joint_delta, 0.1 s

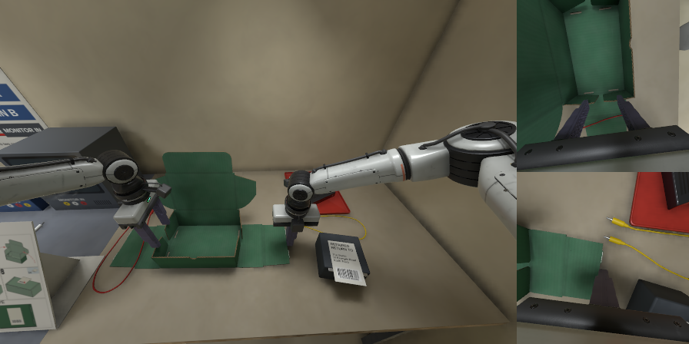R joints 95 35 -122 100 89 -61 74, 443 -179 19, 0 0 -100, -17 -99 0, 0. L joints 98 40 -113 90 95 -71 -51, 508 229 90, 2 0 -100, -99 15 -2, 67. Torso joints 391. Base. Camera 152 -17 572, 77 -14 -62, -18 -98 0

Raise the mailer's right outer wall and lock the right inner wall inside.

R509500509503511489497501 L488494496487502504493501 B500500500
